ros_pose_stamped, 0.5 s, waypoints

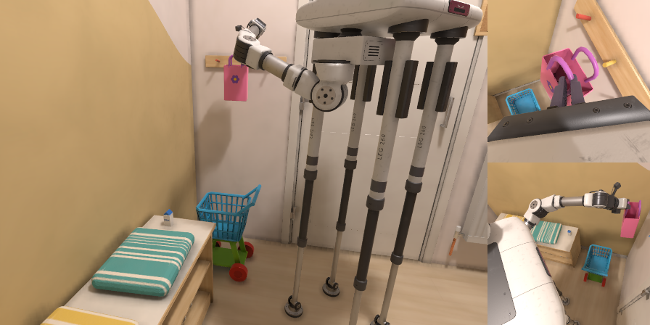R 131 -737 1272, -3 -79 -62, -76 -38 53, 9. Camera 1020 661 1259, -52 -78 -33, -84 55 2
pose: {position: {x: 0.1310, y: -0.7368, z: 1.2721}, orientation: {x: 0.814, y: -0.380, z: 0.169, w: 0.405}}
gripper: {position: 0.0089}

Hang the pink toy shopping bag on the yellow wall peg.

pose: {position: {x: 0.1273, y: -0.7381, z: 1.2877}, orientation: {x: 0.805, y: -0.394, z: 0.161, w: 0.414}}
gripper: {position: 0.0000}
